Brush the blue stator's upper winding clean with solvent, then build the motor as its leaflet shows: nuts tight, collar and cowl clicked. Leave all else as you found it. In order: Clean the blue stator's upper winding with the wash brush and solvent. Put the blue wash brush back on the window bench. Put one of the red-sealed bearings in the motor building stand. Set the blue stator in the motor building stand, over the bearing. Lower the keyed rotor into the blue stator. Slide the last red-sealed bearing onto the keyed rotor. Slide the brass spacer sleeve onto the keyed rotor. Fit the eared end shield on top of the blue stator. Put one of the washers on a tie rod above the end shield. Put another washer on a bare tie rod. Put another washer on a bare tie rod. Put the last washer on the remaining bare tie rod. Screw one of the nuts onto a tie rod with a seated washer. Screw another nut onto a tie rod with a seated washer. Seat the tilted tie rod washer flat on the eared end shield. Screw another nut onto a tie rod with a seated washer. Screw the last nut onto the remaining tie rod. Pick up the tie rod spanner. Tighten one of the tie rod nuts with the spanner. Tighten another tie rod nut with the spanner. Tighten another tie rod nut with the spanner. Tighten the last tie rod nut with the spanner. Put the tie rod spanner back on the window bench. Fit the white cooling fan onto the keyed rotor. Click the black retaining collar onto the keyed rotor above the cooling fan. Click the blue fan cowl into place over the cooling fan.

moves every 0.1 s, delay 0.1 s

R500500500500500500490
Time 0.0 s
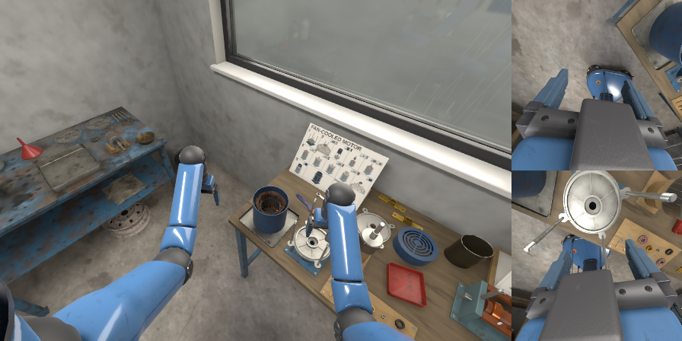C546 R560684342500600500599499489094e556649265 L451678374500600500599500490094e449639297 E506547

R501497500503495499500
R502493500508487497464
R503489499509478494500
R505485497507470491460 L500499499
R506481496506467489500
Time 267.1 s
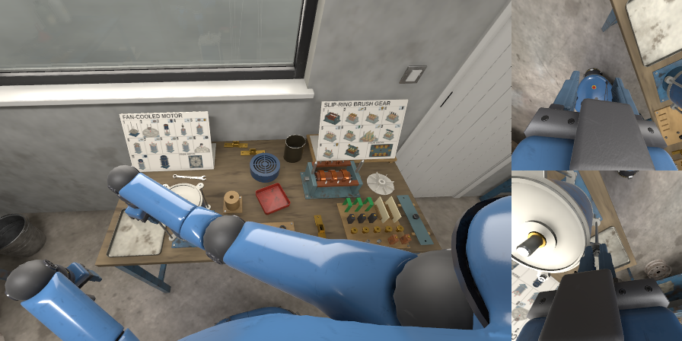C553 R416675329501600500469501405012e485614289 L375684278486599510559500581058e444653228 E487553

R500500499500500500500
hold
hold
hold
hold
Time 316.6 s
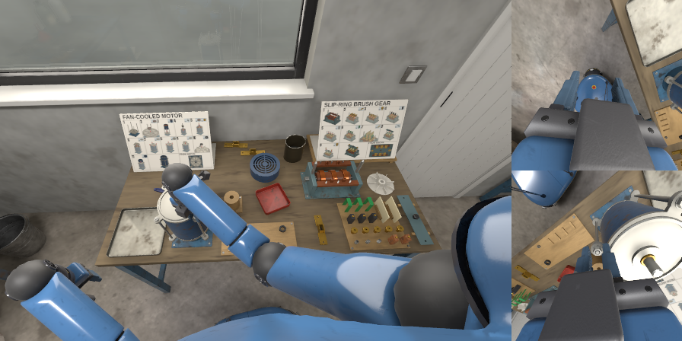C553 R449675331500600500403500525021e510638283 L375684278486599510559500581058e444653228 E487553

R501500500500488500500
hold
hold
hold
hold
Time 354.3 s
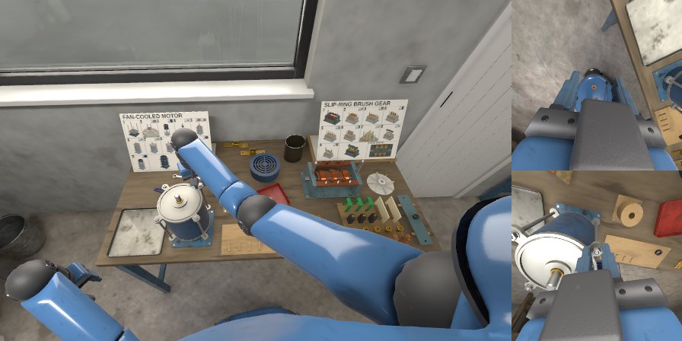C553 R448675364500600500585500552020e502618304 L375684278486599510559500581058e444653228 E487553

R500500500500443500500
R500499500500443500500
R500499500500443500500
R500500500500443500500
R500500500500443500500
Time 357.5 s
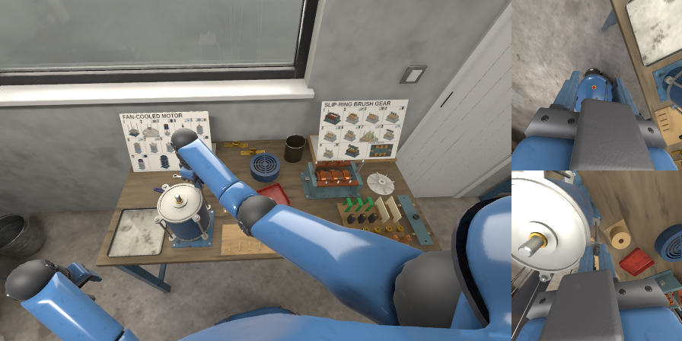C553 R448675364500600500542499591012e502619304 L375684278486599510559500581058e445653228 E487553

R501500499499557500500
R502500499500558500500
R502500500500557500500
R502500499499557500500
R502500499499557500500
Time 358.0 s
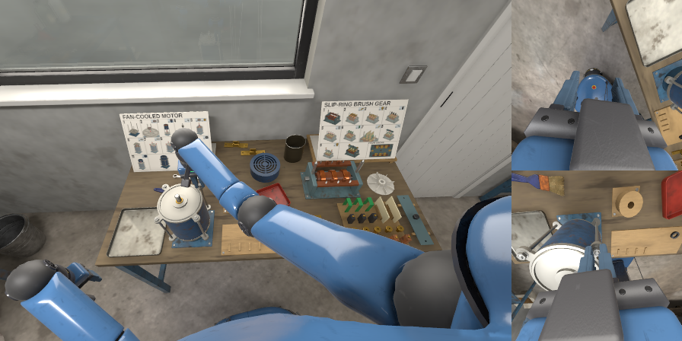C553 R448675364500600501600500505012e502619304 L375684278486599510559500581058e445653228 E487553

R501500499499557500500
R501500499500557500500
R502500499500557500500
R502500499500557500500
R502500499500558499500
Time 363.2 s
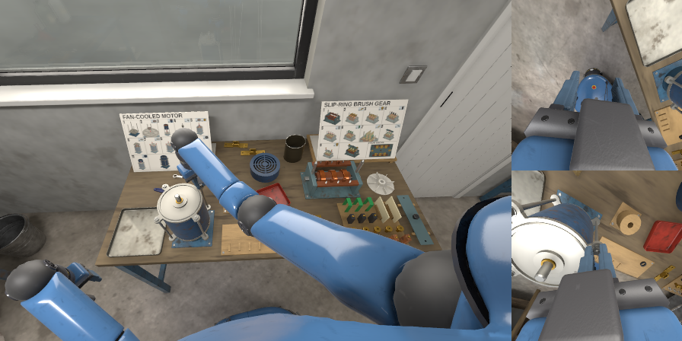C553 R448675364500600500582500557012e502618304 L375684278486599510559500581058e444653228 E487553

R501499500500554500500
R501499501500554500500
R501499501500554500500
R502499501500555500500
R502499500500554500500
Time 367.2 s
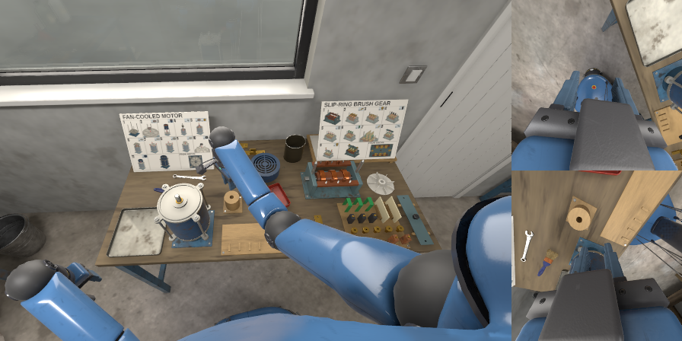C553 R478678364502600496568496427027e519632300 L375684278486599510559500581058e444653228 E487553

R543523505500460502503
R544523505500460502500
R543523505500461502500
R542522505501461502500
R542521504501460501503
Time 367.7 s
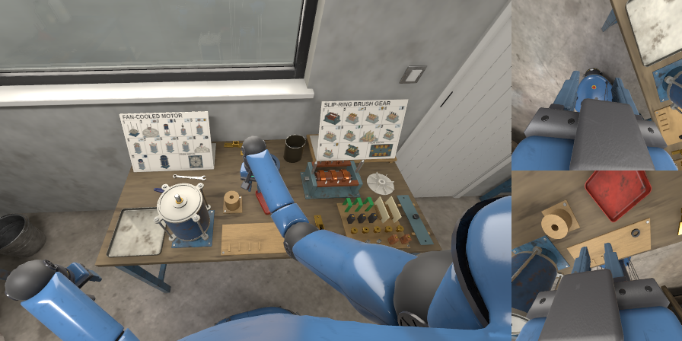C553 R502690367501600496600499493027e531639296 L375684278486599510559500581058e444653228 E487553

R541520502501460501500
R540519502501461501500
R541519502501461501500
R541519502502461500500
R535516501502467500500
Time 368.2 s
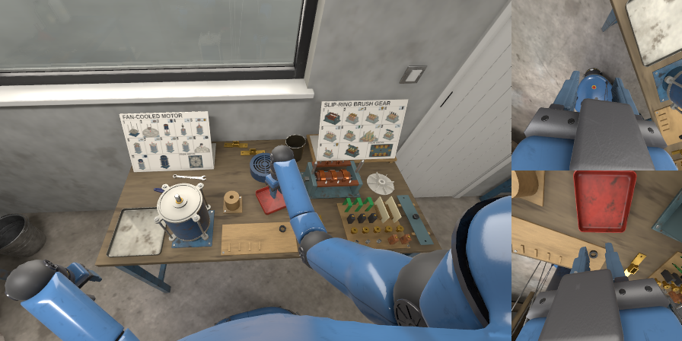C553 R525701369500600498578501563030e541643292 L375684278486599510559500581058e444653228 E487553

R526511501502475500500
R514506501501486500500
R505502500
hold
hold
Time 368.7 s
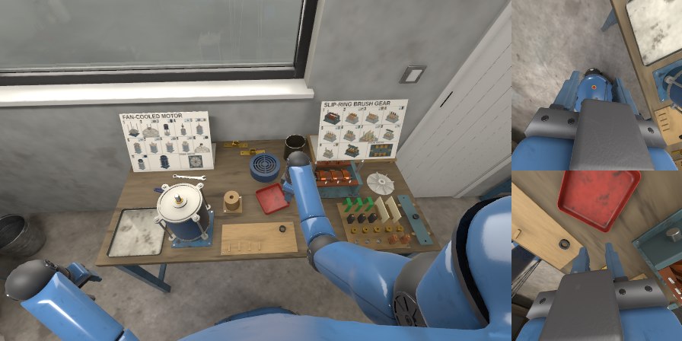C553 R536707369500600500548500588030e545644290 L375684278486599510559500581058e444653228 E487553

hold
hold
hold
R499499500
hold
hold
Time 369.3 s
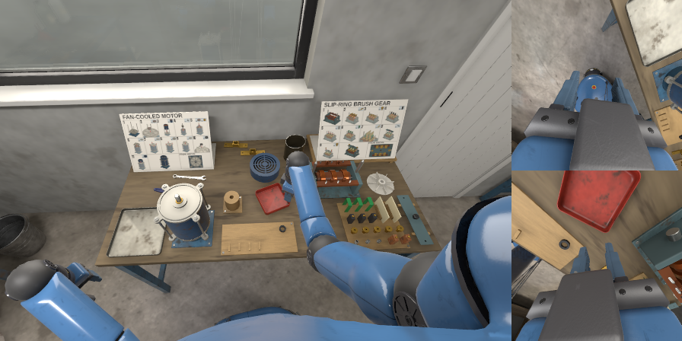C553 R536707369500600500549500587030e545644290 L375684278486599510559500581058e444653228 E487553

hold
B501500502
B504501507
B509502516
B514503527
B519504537
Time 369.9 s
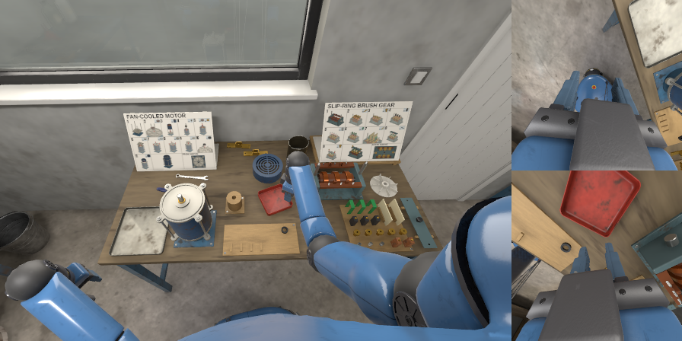C552 R536706370500600500549500587030e544644291 L375683278486598510559500581058e443653229 E487553

R498501502 B524506545
B528507551
B531507557
B533508563
B534509566
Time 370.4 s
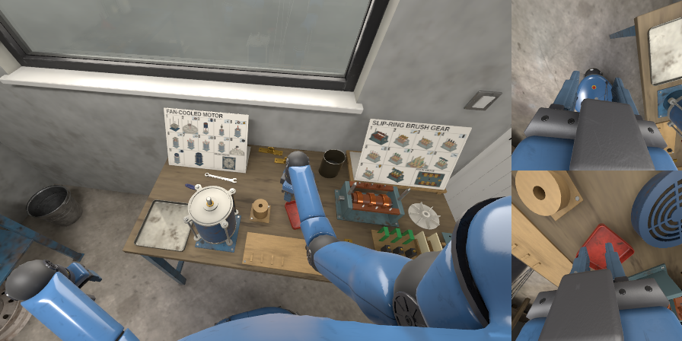C553 R536707369500600500549500587030e545644290 L375684278486598510559500581058e444653228 E487553

B535509568
B536509568
B535509567
B533509563
B531508559
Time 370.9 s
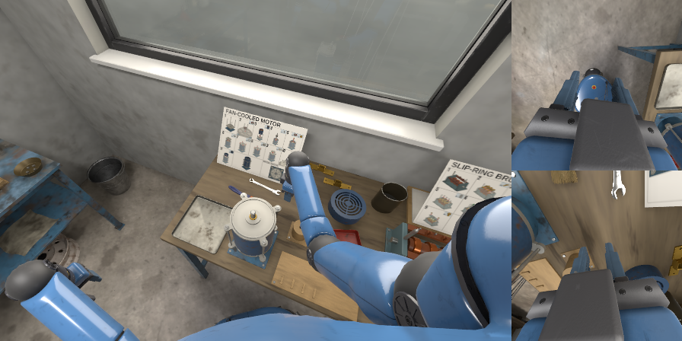C553 R536707369500600500549500587030e545644289 L375684278486599510559500581058e444653228 E487553

B529507554
B525506547
B520505539
B515503530
B510502520
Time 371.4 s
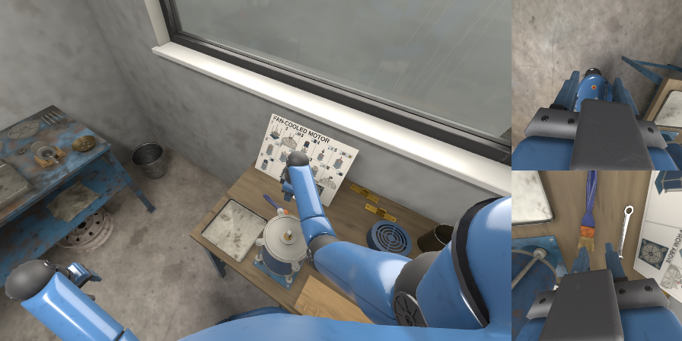C553 R536707369500600500549500587030e546644289 L375684278486599510559500581058e445653228 E487553

B506501510
hold
hold
hold
hold
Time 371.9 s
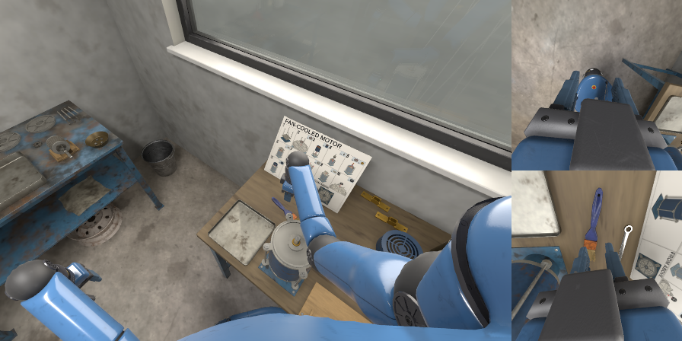C553 R536707369500600500549500587030e545644290 L375684278486599510559500581058e444653228 E487553

hold
R501501500
R508505500500502500500
R517510501499504500500
R529516501499506500500
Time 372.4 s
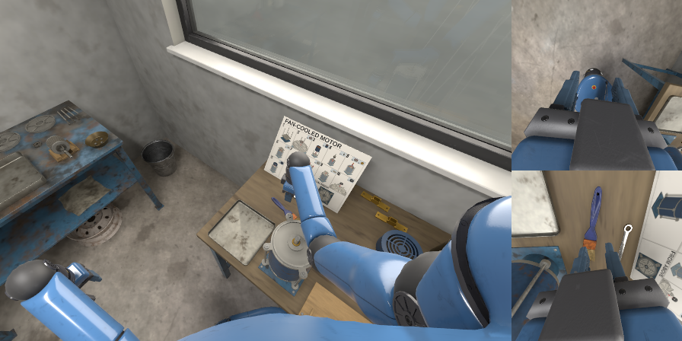C553 R538708369500600500550500587030e546644289 L375684278486599510559500581058e445653228 E487553

R538521502500508500500
R544525501500510500500
R544526501500511500500
R538524501501510499500
R529520501501508499500
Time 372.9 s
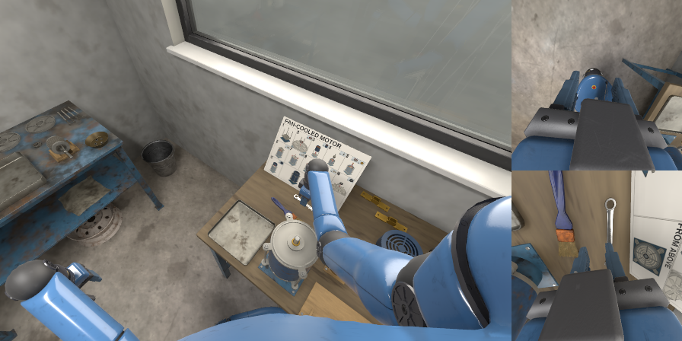C553 R558720370499600499563501578030e553643293 L375684278486599510559500581058e444653228 E487553

R516517500501505500500
R506514500
R501508500
R500502500
hold
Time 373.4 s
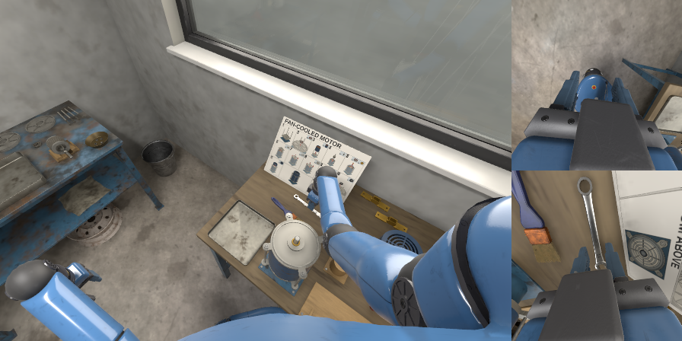C553 R566729370499600500569500572030e556641296 L375684278486599510559500581058e444653228 E487553

hold
R499505500
R498510501
R498512502
R498512501500501499500
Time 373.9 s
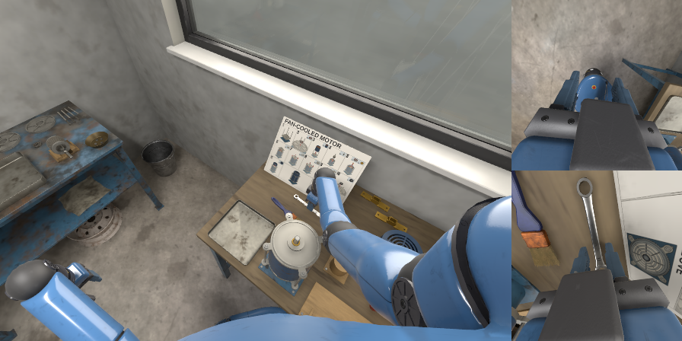C553 R566731370500600500569500572030e556640298 L375684278486599510559500581058e444653228 E487553

R499511500
R500508500
R500506500
R500504500
hold
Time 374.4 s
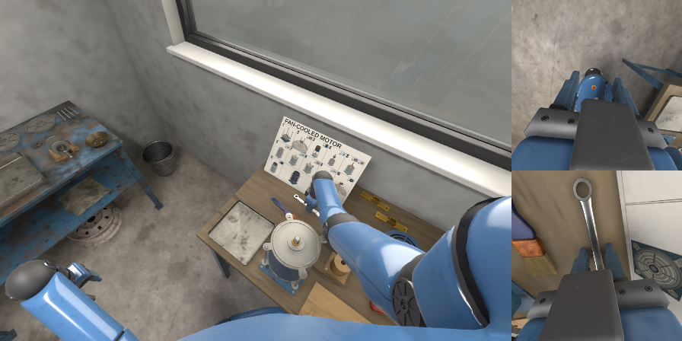C553 R565737371501600500570500572030e556637302 L375684278486599510559500581058e444653228 E487553

hold
hold
R500501500500500500470
hold
hold
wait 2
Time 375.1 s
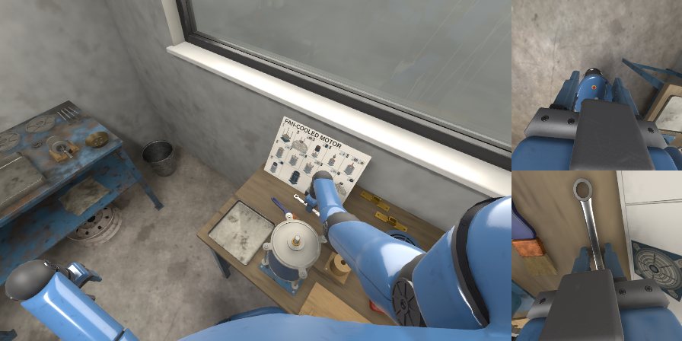C552 R565736371501600500570500572020e556637303 L375684278486599510559500581058e444653229 E487553

hold
hold
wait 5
R498494500500499501500
R494486500499498501500
R483479500499495500500
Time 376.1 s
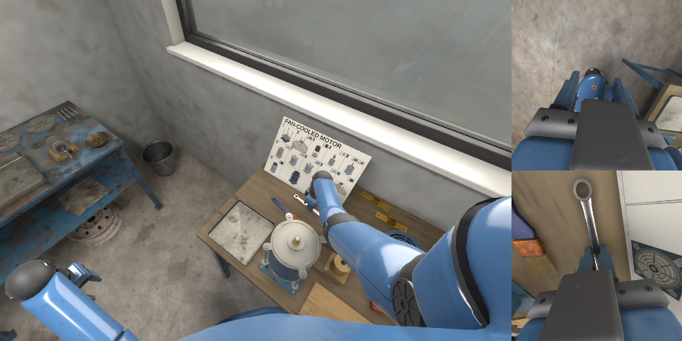C553 R565736370500600500569500572013e556638301 L375684278486599510559500581058e444653228 E487553

R471475499499492500500
R462472500499491500500
R458470500500490500500
R459471499500490500500
R464474499501492501500
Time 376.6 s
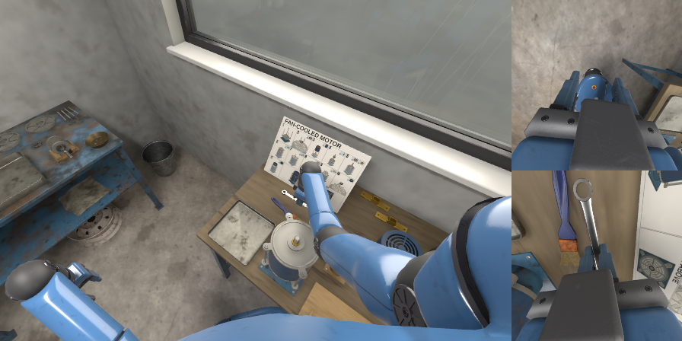C553 R549722371501600499558500581013e549642294 L375684278486599510559500581058e444653228 E487553

R473480499501494501500
R483487499500496500500
R491493500500498500500
hold
R500500500
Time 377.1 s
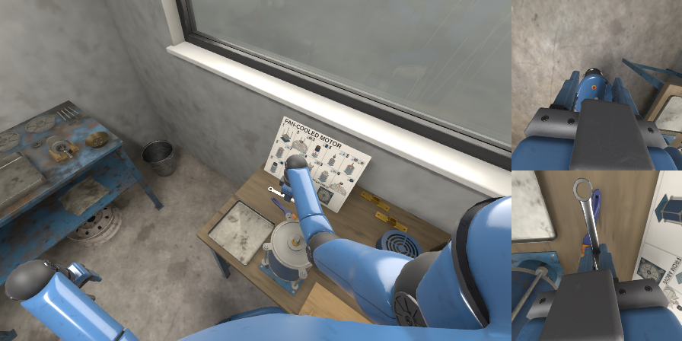C553 R536712370501600500550500587013e545644291 L375684278486599510559500581058e444653228 E487553

hold
hold
B496496498
B490490494
B483484490
B477479486
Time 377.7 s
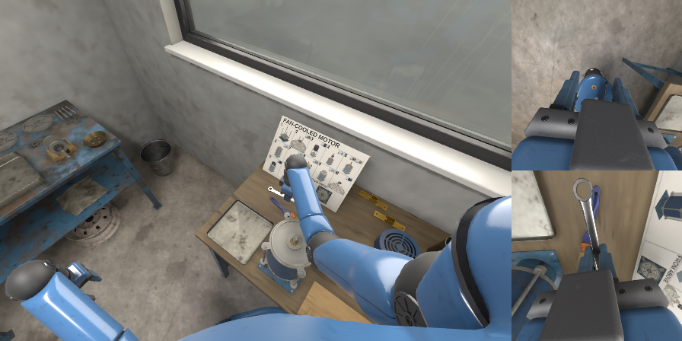C553 R537712370501600500550500587013e547643290 L376684278486599510559500581058e446653227 E487553

B471473482
B467469480
B465467479
B464467478
B464467478
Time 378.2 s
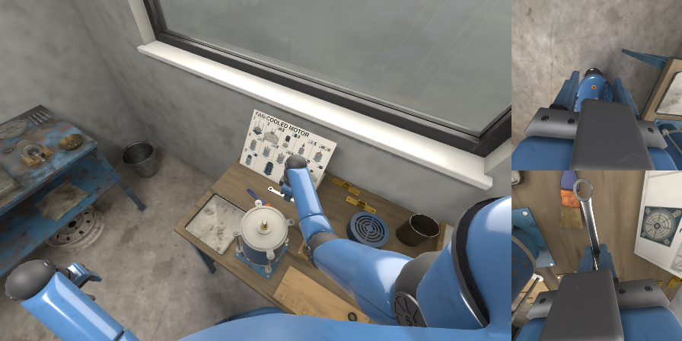C553 R536712370500600500550500587013e544644291 L375683278486599510559500581058e444653228 E487553

B466469479
B469472481
B474476484
B479480487
B486486491
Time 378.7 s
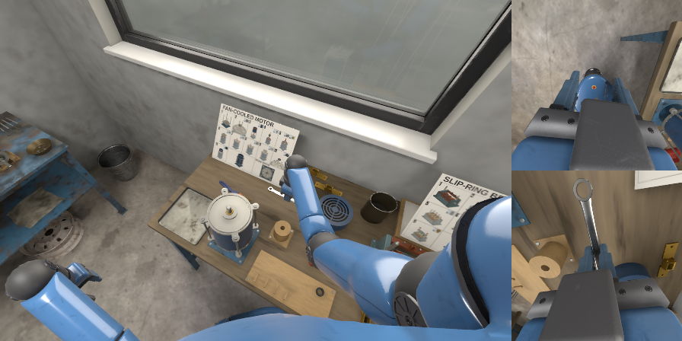C552 R535712371500600500550500587013e544644292 L375683278486598510559500581058e443653229 E487553

B493493495
hold
hold
hold
hold
